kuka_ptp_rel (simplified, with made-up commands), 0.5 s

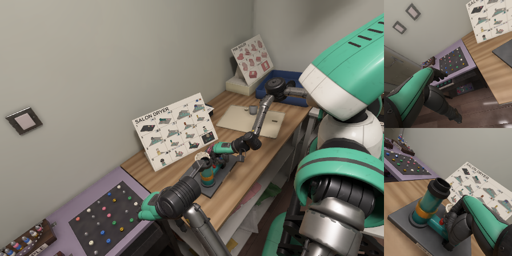R joints 93 29 -104 119 17 -76 101, 501 35 88, 31 13 -94, 94 11 32, 0, tips 21 44 80, 18 44 123, 6 43 74, -10 40 66, -22 38 60. L joints 22 61 29 118 67 -102 12, 446 429 278, 0 0 -100, -100 0 0, 96, tips 15 12 123, 21 -106 124, 4 -106 125, -13 -107 122, -28 -104 102. Torso joints 185. Base. Camera 164 602 799, 49 -64 -59, -84 -52 -15

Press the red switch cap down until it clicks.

R: PTP_REL {A1 -2.84, A2 -0.20, A3 -1.55, A4 -1.62, A5 -3.58, A6 1.17, A7 1.19}
R: SET_index({index_x -1.1, index_y 4.8, index_z 1.4})
L: PTP_REL {A1 0.39, A2 0.36, A3 -0.94, A4 -0.59, A5 -0.03, A6 0.51, A7 0.04}
